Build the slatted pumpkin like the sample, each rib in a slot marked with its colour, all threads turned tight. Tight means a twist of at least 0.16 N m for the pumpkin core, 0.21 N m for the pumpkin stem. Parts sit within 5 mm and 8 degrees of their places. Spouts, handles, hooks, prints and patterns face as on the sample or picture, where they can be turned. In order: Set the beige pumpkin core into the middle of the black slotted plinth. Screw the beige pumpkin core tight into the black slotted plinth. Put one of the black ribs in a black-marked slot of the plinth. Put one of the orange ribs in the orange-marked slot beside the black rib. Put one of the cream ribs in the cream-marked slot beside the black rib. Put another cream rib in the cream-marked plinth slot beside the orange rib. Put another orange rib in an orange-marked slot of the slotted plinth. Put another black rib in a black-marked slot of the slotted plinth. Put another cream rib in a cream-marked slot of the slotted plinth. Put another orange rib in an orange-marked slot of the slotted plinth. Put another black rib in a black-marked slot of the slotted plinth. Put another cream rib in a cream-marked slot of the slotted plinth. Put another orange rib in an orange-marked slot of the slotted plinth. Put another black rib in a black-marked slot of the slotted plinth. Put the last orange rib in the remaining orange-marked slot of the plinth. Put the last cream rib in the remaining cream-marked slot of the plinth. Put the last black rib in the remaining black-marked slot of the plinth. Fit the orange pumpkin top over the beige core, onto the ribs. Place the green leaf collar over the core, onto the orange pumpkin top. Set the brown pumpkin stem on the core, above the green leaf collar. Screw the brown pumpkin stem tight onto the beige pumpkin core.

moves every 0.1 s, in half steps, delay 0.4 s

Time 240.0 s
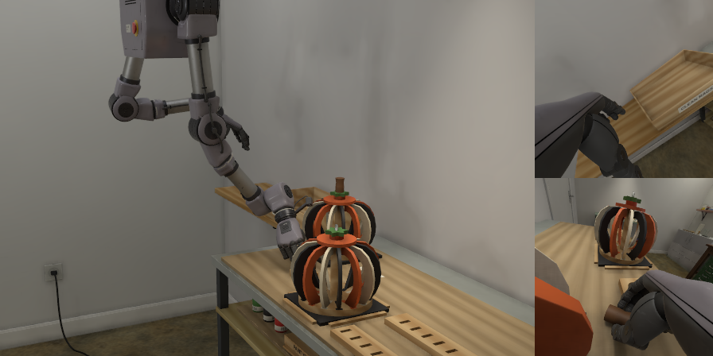C512 R528665719539592496489500401025t515526624i522566625m505566625r489540566l473538560e456567731 L466608885500600500410500456096t515512623i526395624m505394625r484394622l460398603e374562835

Rt504535485i499484494m500484493r500500497
Ri499483494m500483493r500500497l500500498
Rt504533486i499482494r500500497l500500498
Rl500500498
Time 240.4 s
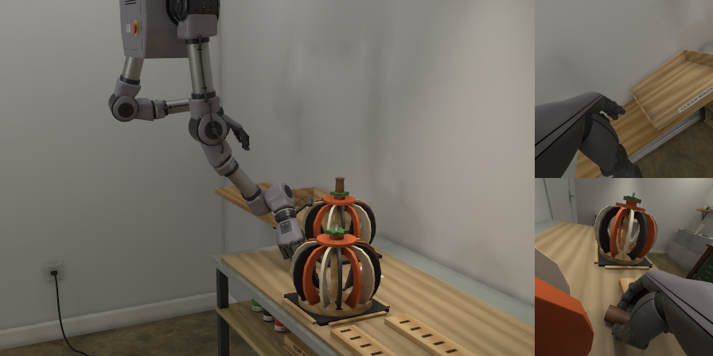C512 R528665719539592496489500401022t515528624i522565625m505565625r489540565l473538558e456567731 L466608886500600500410500456096t515512623i526395624m505394625r484394622l460398603e374562835

R500496500r500500497l500500498
R500482500
R498466500500498502500r500501497l500501498
R494448500500488502500
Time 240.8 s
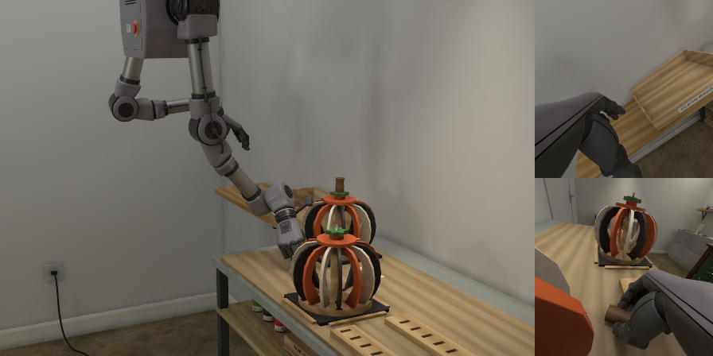C512 R528665719539592496489500401021t515529624i522565625m505565625r489540561l473538555e456567731 L466608886500600500410500456096t515512623i526395624m505394625r484394622l460398603e374562835

R488432501500476504500
R478420502499462508500r500501499l500501498
R473414506499452512500
R475426506499454512500
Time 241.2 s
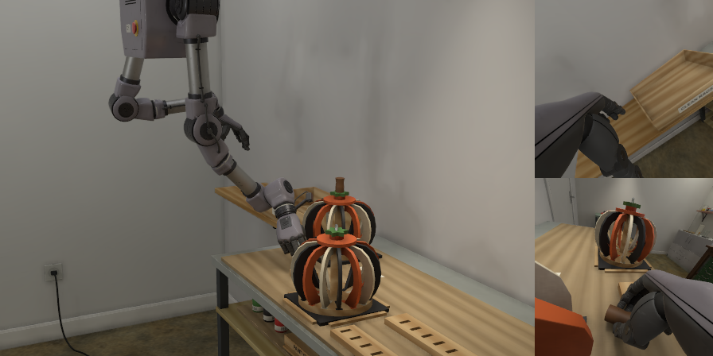C512 R528660719538592496491500400021t515529624i522565625m505565625r488541558l473538553e453567730 L466608886500600500410500456096t515512623i526395624m505394625r484394622l460398603e374562835

R484450505497466508500r500501499l500501499
R492472503
R498490502500494500500
hold
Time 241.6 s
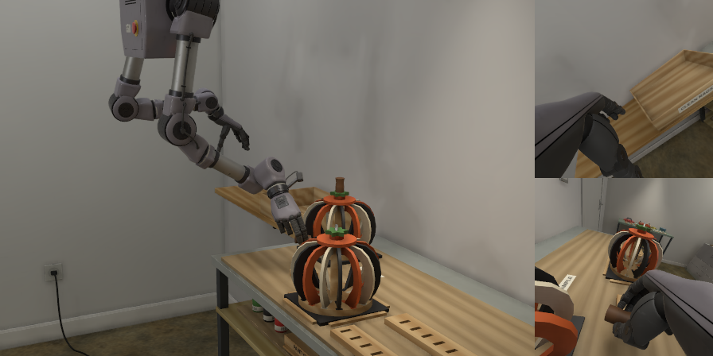C512 R523644720532595506518500402021t515529624i522565625m505565625r488542557l472539551e435565722 L466608885500600500410500456096t515512623i526395624m505394625r484394622l460398603e374562835

hold
B500499499
B499495492
B496487477
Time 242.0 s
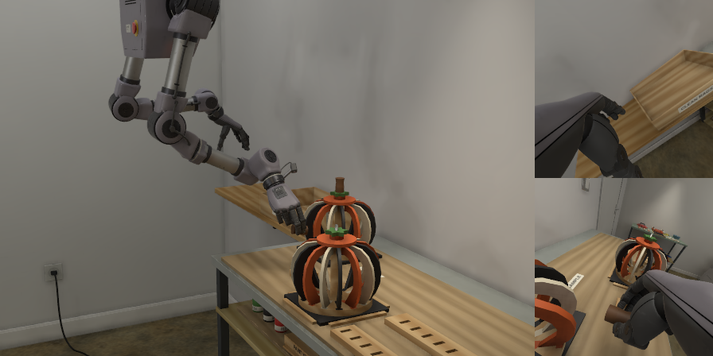C512 R522639721529595509529500404021t515529624i522565625m505565625r488543556l472540551e428563719 L466608886500600500410500456096t515512623i526395624m505394625r484394622l460398603e374562835

B492477460
B489468446
B487461435
B486457428
B485456425
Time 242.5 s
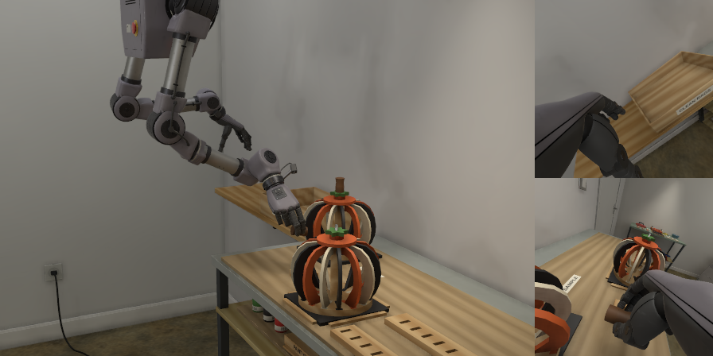C512 R521639717529595508526500404021t515529624i522565625m505565625r488543556l472540551e427563717 L470608882500600500409500459096t515512623i526395624m505394625r484394622l460398603e376562834

B485458428
B487462435
B490469447
B493477460
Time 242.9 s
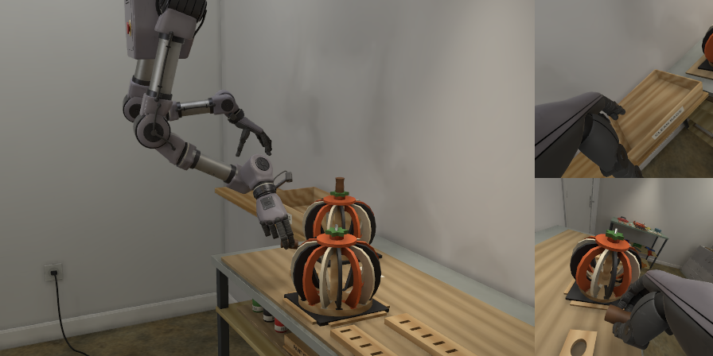C512 R511639684530595503509500400021t515529624i522565625m505565625r488543556l472540551e419563700 L489608856500600500403500475096t515512623i526395624m505394625r484394622l460398603e389562825

R500502502 B496487477
hold
hold
hold
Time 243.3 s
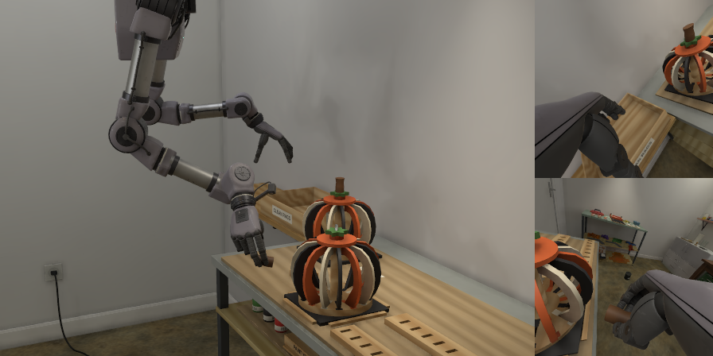C512 R494639651530595497491500400021t515529624i522565625m505565625r488543556l472540551e407563685 L505608824500600500400500494096t515512623i526395624m505394625r484394622l460398603e401562812

hold
hold
hold
R516488501503488508500
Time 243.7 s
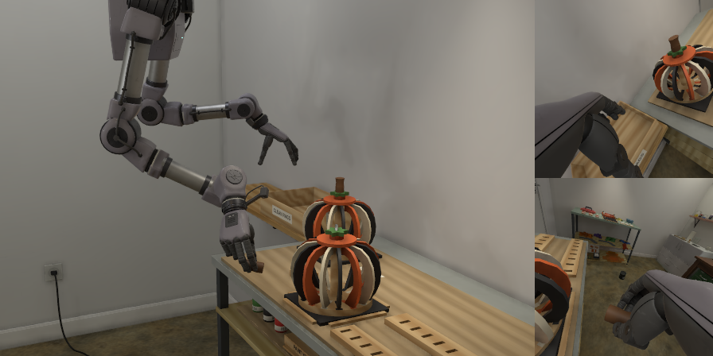C512 R490640644530595496486500401021t515529624i522565625m505565625r488543556l472540551e404563682 L508608817500600500400500498096t515512623i526395624m505394625r484394622l460398603e403562810

R534474503509474517500
R552462502514456525500
R556460500518442530500
R554462498518432530500
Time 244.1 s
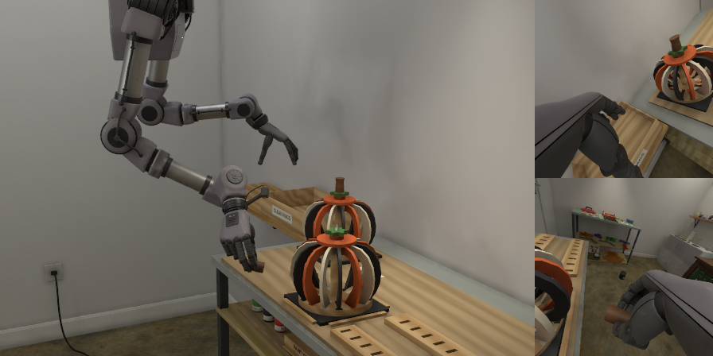C512 R490640645530595496486500401021t515529624i522565625m505565625r488543556l472540551e404563682 L508608818500600500400500498096t515512623i526395624m505394625r484394622l460398603e403562810

R548466498518426528500t506533486m500482492
R538472501514424523500
R534474501513420517500
R532478503511420511500
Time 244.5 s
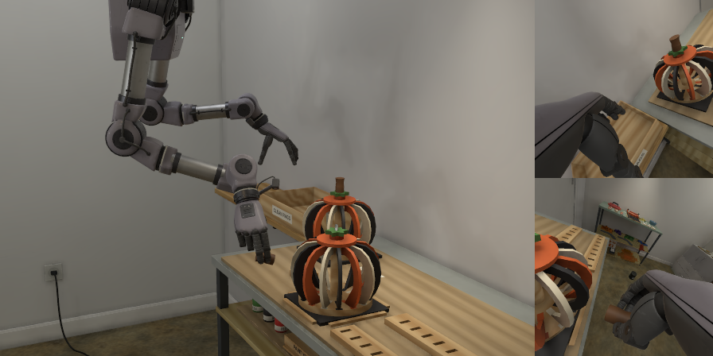C512 R498633646514599510513509401021t515529624i522565625m505565625r488543556l472540551e409565677 L508608818500600500400500498096t515512623i526395624m505394625r484394622l460398603e403562810

R528480502510418505500
R526482502508420499500
R524482502504418494500
R522482504501420488500
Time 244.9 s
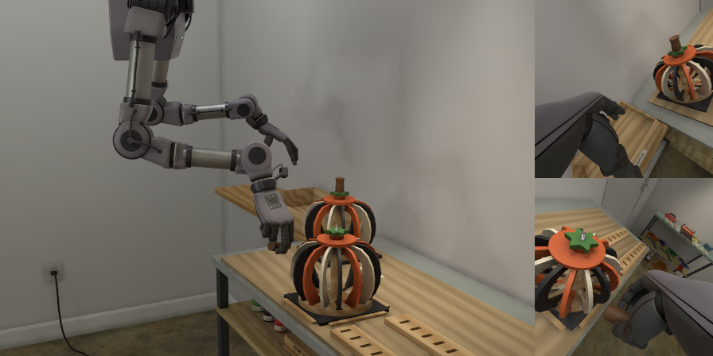C512 R506627646489597521558524422021t517529624i522565625m505564625r488543556l472540551e415565666 L508608817500600500400500498096t515512623i526395624m505394625r484394622l460398603e403562810

R520482506499424482500t502533486
R518484505498424478500
R518482503494424473500
R516484505490428469500
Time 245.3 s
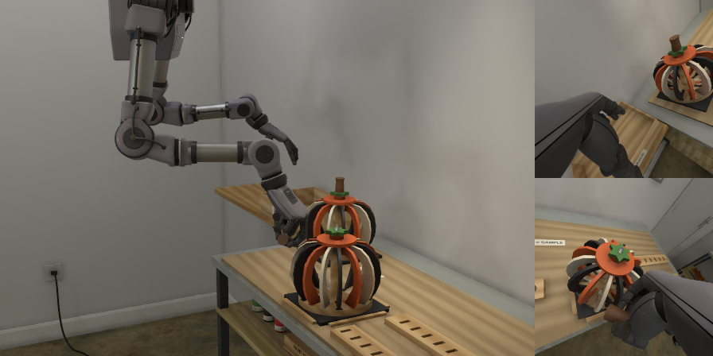C512 R511623646477596516591527468020t517529624i522565625m505564625r488543556l472540551e419563655 L508608817500600500400500498096t515512623i526395624m505394625r484394622l460398603e403562810

R516484505489430463500
R516486505485432459500
R516486503481436456500
R516486503480440452500
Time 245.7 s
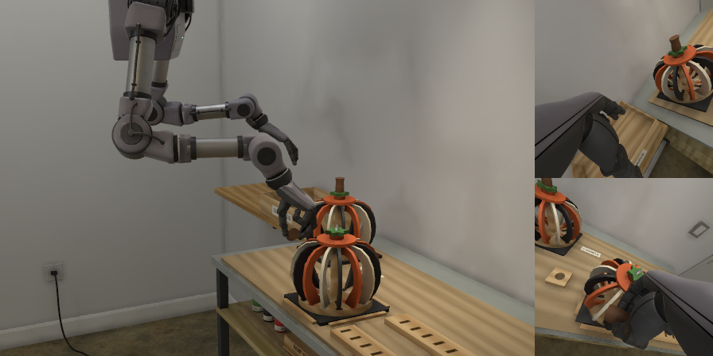C512 R515620647486599503597513520021t516529624i522564625m505564625r488543556l472540551e419560647 L508608817500600500400500498096t515512623i526395624m505394625r484394622l460398603e403562810

R518486503478442450500
R520486502474446446500
R524486504471450441500
R530486506469454439500
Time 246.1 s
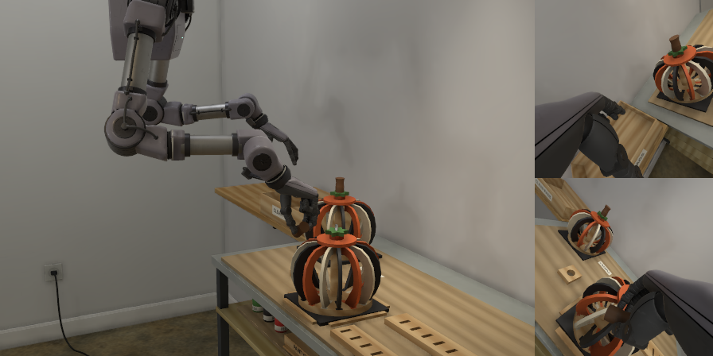C512 R520616648516598492577493563021t516529624i522564625m505564625r488543556l472540551e416556639 L508608817500600500400500498096t515512623i526395624m505394625r484394622l460398603e403562810

R538486507467458441500
R546482508468466445500
R547482510472474450500
R545486512477480460500
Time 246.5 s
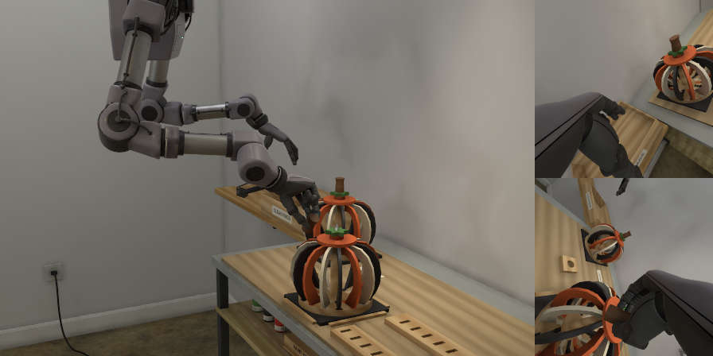C512 R525613649554583489543484589021t516529624i522564625m505564625r488543556l472540551e413553634 L508608817500600500400500498096t515512623i526395624m505394625r484394622l460398603e403562810

R539492509482486472500
R524500504491492485500
R508506501
hold
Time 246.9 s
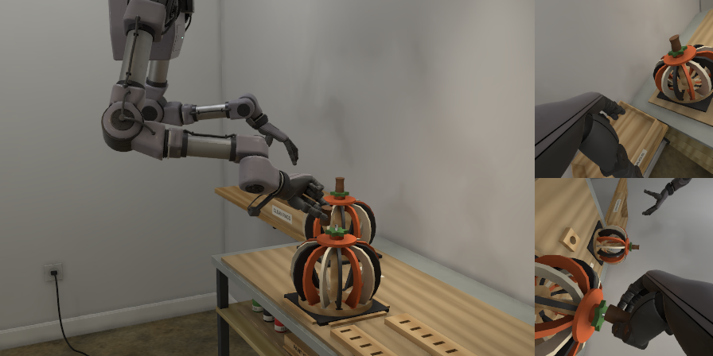C512 R535608650584553491515494599021t516529624i522564625m505564625r488543556l472540551e417552632 L508608817500600500400500498096t515512623i526395624m505394625r484394622l460398603e403562810

R500502502500500500500
hold
hold
R500502500
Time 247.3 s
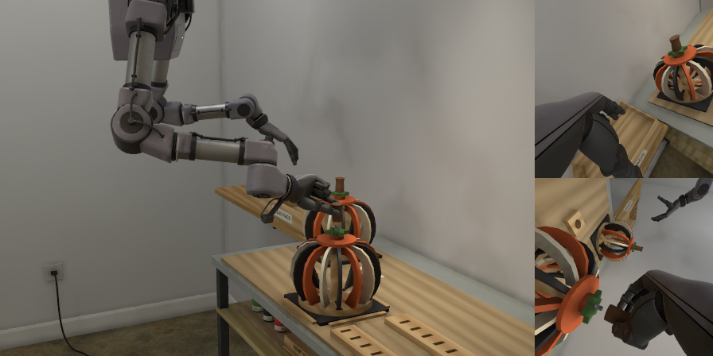C512 R541608652591541493508500600021t516529624i522564625m505564625r488543556l472540551e421554634 L508608817500600500400500498096t515512623i526395624m505394625r484394622l460398603e403562810

R500506502496502504500
R498510502492506505500
R498510504492506505500
R498508500
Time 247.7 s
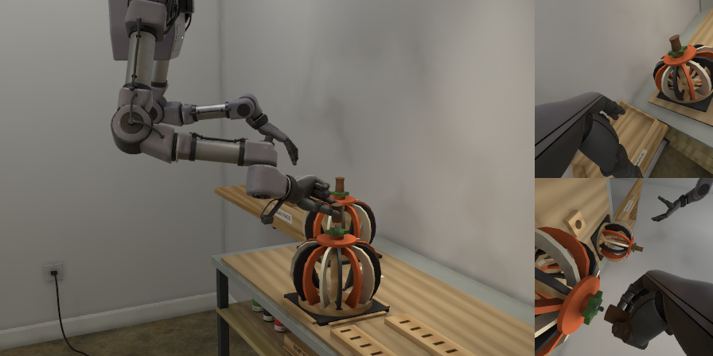C512 R541608652591541493508500600021t516529624i522564625m505564625r488543556l472540551e421554634 L508608817500600500400500498096t515512623i526395624m505394625r484394622l460398603e403562810

R500506500498502500500
R500508500
R500512500
R502510500t502533486
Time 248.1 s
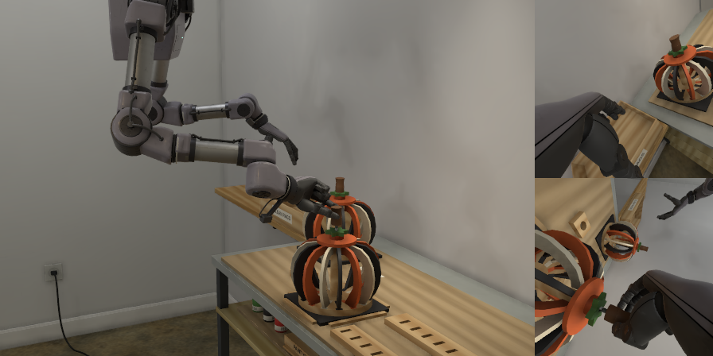C512 R540610652589544488511505599021t516529624i522564625m505564625r488543556l472540551e420556637 L508608818500600500400500498096t515512623i526395624m505394625r484394622l460398603e403562810

R500508500
R500506500
hold
hold
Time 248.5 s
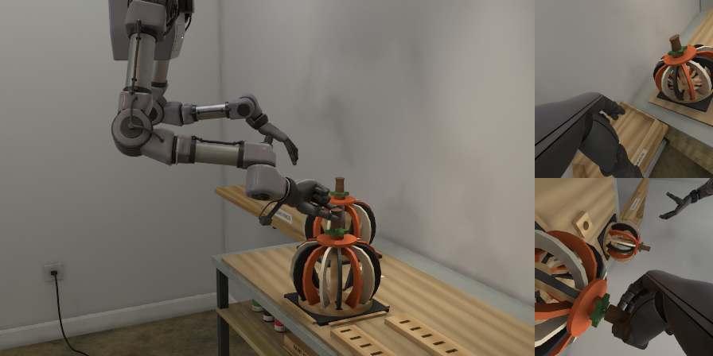C512 R540612652589543487512505599021t516529624i522564625m505564625r488543556l472540551e420557639 L508608817500600500400500498096t515512623i526395624m505394625r484394622l460398603e403562810

Rt502527490i499486495m500487494
R500502500500500502500t501511497i500495498m500495498
R500500498501496510500t500499500i500501500m500500501
R500498496500490522500m500501500
R504492494501482536500i500501500
R507488493502474550500
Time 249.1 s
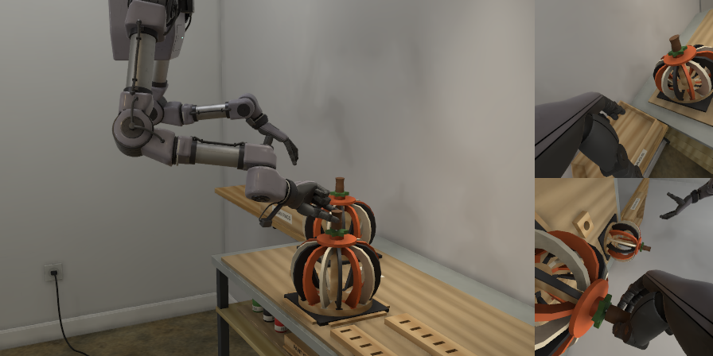C512 R540612652589543487512505599021t515529624i522564625m505564625r488543556l472540551e421557639 L508608817500600500400500498096t515512623i526395624m505394625r484394622l460398603e403562810

R511484493501464566500t500499500i500501500m500501500
R512482495496458574500t500495500i500505500m500505500r500499502l500499501
R514482499490452579500t500494500i501506500m500506499r500499505l500499504
R514484503484448577500t500496500i500504500m500504500r500497506l501498506
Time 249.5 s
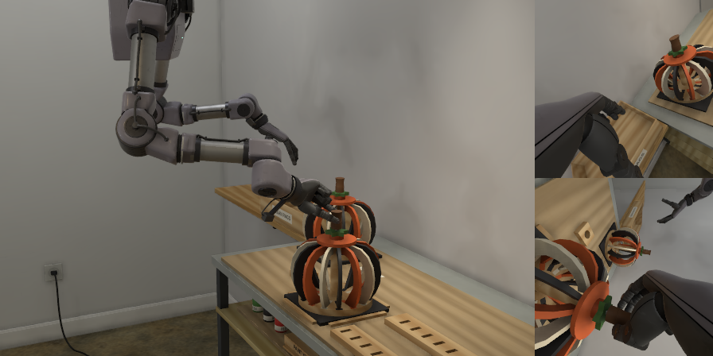C512 R540612652583555493504506600025t514527624i522566625m505566625r488543556l472540551e424556638 L508608818500600500400500498096t515512623i526395624m505394625r484394622l460398603e403562810

R513488507481448565500t500499500i500501500m500501500r500498506l500498506
R511492507478450552500i500499500r500499505l500499504
R510496505477450542500t500503500i500498500m500498500r500500504l500500503
R508500505480444528500t500504500i500496500m500495500l500500502
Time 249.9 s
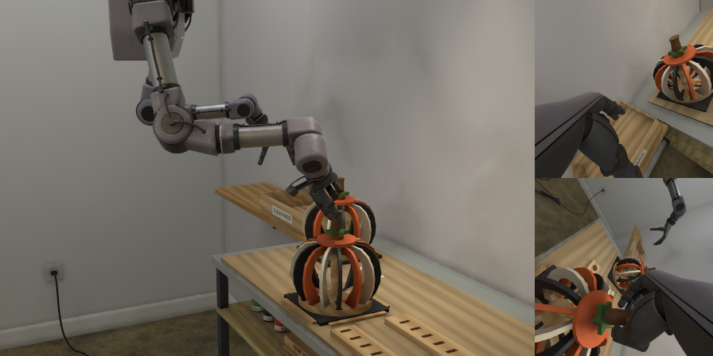C512 R541611651547588509474503596032t515523624i523570625m505570625r488542558l472539552e450554640 L508608817500600500400500498096t515512623i526395624m505394625r484394622l460398603e403562810

R508502503487440515500i500496500
R502504502493448507500t500504500i500496500m500495500
R502502502498464502500i500496500m500495500
R500502502498480500500t500503500i500495500m500495500
